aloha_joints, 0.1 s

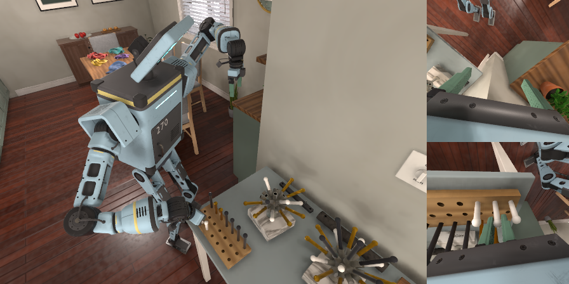R joints 27 62 -37 115 77 -63 -39, 371 -266 880, 14 48 -87, -96 29 0, 16. L joints -12 128 40 120 126 -82 48, 341 291 1216, 0 0 -100, 0 100 0, 110. Torso joints 508. Base. Camera 678 -714 1742, -34 69 -64, 92 39 -6
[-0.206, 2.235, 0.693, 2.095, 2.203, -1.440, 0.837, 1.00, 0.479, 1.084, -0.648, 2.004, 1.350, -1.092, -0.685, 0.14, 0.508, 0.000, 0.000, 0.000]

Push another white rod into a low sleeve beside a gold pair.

[-0.206, 2.235, 0.693, 2.096, 2.203, -1.440, 0.838, 1.00, 0.498, 1.114, -0.625, 2.051, 1.375, -1.116, -0.653, 0.00, 0.508, 0.000, 0.000, 0.000]
